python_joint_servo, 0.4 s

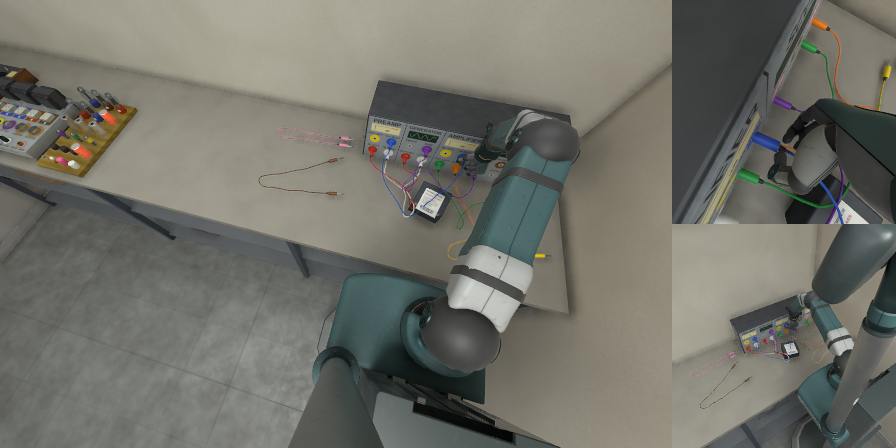R joints 13 66 70 33 93, 709 -115 955, 31 55 -78, -10 -79 -60, 7, tips 17 31 107, 18 63 107, 6 43 70. Torso joints 827. Base. Camera -2 189 1756, 40 11 -91, 26 -96 0
arm.servo_j([0.226, 1.155, 1.224, 0.574, 1.617])
arm.gripper.move(0.007)
arm.move_thumb(0.017, 0.031, 0.107)
arm.move_index(0.018, 0.063, 0.107)
arm.move_middle(0.006, 0.043, 0.070)
torso.move(0.827)
base.move(0.000, 0.000, 0.000)

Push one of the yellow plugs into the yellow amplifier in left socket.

arm.servo_j([0.242, 1.103, 1.292, 0.559, 1.619])
arm.gripper.move(0.013)
arm.move_thumb(0.017, 0.027, 0.106)
arm.move_index(0.017, 0.066, 0.108)
arm.move_middle(0.006, 0.044, 0.075)
